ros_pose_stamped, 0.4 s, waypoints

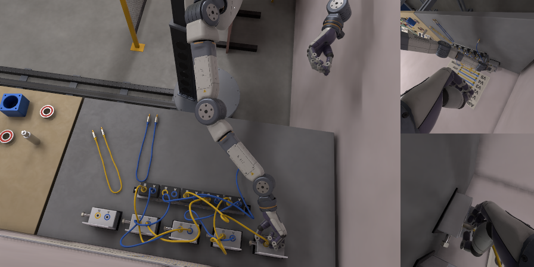R 581 -830 59, -9 -89 -44, 100 -9 -3, 11, tips 15 28 106, 18 65 107, 7 44 67, -10 41 59, -22 40 54. L 539 -250 332, 54 -84 3, 72 48 50, 0, tips 14 -47 122, 22 -51 126, 4 -49 125, -13 -51 122, -28 -53 109. Base. Camera 399 -953 1184, -17 35 -92, 91 41 -1
right_pose: {position: {x: 0.5814, y: -0.8303, z: 0.0586}, orientation: {x: 0.621, y: 0.578, z: -0.399, w: 0.347}}
right_gripper: {position: 0.0113}
right_thumb: {thumb_x: 0.0149, thumb_y: 0.0282, thumb_z: 0.1063}
right_index: {index_x: 0.0175, index_y: 0.0649, index_z: 0.1073}
right_middle: {middle_x: 0.0066, middle_y: 0.0440, middle_z: 0.0673}
right_ring: {ring_x: -0.0102, ring_y: 0.0414, ring_z: 0.0588}
right_little: {little_x: -0.0220, little_y: 0.0401, little_z: 0.0535}
left_pose: {position: {x: 0.5394, y: -0.2501, z: 0.3319}, orientation: {x: 0.482, y: 0.500, z: -0.169, w: 0.699}}
left_gripper: {position: 0.0000}
left_thumb: {thumb_x: 0.0142, thumb_y: -0.0465, thumb_z: 0.1222}
left_index: {index_x: 0.0221, index_y: -0.0509, index_z: 0.1258}
left_middle: {middle_x: 0.0037, middle_y: -0.0487, middle_z: 0.1245}
left_ring: {ring_x: -0.0125, ring_y: -0.0510, ring_z: 0.1219}
left_little: {little_x: -0.0276, little_y: -0.0531, little_z: 0.1092}
base: {forward: 0.0000, left: 0.0000, turn_left: 0.000}

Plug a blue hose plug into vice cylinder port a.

right_pose: {position: {x: 0.5826, y: -0.8129, z: 0.0681}, orientation: {x: 0.621, y: 0.578, z: -0.400, w: 0.348}}
right_gripper: {position: 0.0396}
right_thumb: {thumb_x: 0.0153, thumb_y: 0.0096, thumb_z: 0.1191}
right_index: {index_x: 0.0144, index_y: 0.0916, index_z: 0.1244}
right_middle: {middle_x: 0.0066, middle_y: 0.0440, middle_z: 0.0733}
right_ring: {ring_x: -0.0102, ring_y: 0.0404, ring_z: 0.0647}
right_little: {little_x: -0.0215, little_y: 0.0394, little_z: 0.0595}
left_pose: {position: {x: 0.5391, y: -0.2497, z: 0.3318}, orientation: {x: 0.482, y: 0.500, z: -0.170, w: 0.699}}
left_gripper: {position: 0.0005}
left_thumb: {thumb_x: 0.0187, thumb_y: -0.0679, thumb_z: 0.1115}
left_index: {index_x: 0.0193, index_y: -0.0347, index_z: 0.1186}
left_middle: {middle_x: 0.0049, middle_y: -0.0436, middle_z: 0.1218}
left_ring: {ring_x: -0.0125, ring_y: -0.0519, ring_z: 0.1219}
left_little: {little_x: -0.0275, little_y: -0.0531, little_z: 0.1092}
base: {forward: -0.0001, left: 0.0000, turn_left: 0.000}
